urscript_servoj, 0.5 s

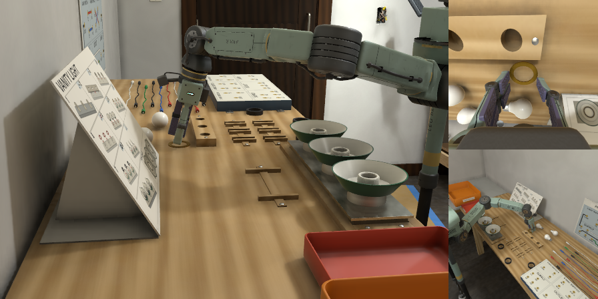R joints -24 106 94 86 84 76 -55, 821 -216 881, 25 -9 -96, 14 99 -5, 52. Torso joints 608. Base. Camera 1029 1040 1253, -24 -92 -31, -97 25 1
servoj([-0.4105, 1.8570, 1.6432, 1.4998, 1.4664, 1.3236, -0.9637])
rq_move(145)
set_torso([0.608])
set_base([0.000, 0.000, 0.0000])

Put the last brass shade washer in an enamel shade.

servoj([-0.4113, 1.8234, 1.6376, 1.4736, 1.4634, 1.3054, -0.7934])
rq_move(120)
